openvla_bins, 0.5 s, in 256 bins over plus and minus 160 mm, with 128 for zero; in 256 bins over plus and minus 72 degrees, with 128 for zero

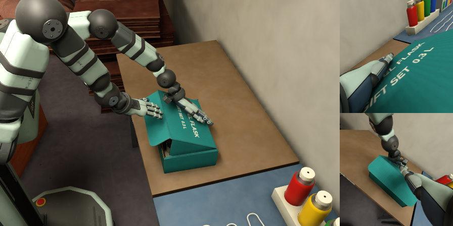R -118 11 1029, -21 48 85, 95 -12 30, 25, tips 47 87 63, 23 120 81, 3 129 86, -15 121 82. L 69 51 1171, -8 93 35, -100 -6 -8, 25, tips 47 -87 63, 23 -120 81, 4 -129 86, -14 -121 82. Base. Camera 1673, 1 -71 -71

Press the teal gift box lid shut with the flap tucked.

101 132 180 127 126 130 78 128 128 128 128 128 128 128 128 128 128 128 128 128 128 128 128 128 128 79 128 128 128 128 128 128 128 128 128 128 130 130 128 128 128
